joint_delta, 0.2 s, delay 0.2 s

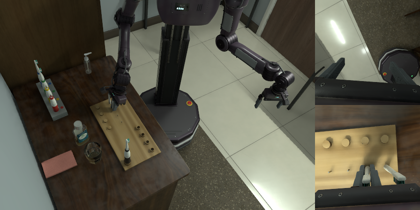R joints -26 13 3 104 4 -71 62, 336 -352 27, 13 -24 -96, -88 -48 0, 12. L joints 0 0 37 96 1 -97 -38, 375 457 106, 0 0 -100, 0 -100 0, 110. Torso joints 843. Base. Camera 1217 -239 1256, -59 8 -80, 4 100 7

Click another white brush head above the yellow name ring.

R493498508528497479495489 B500500500
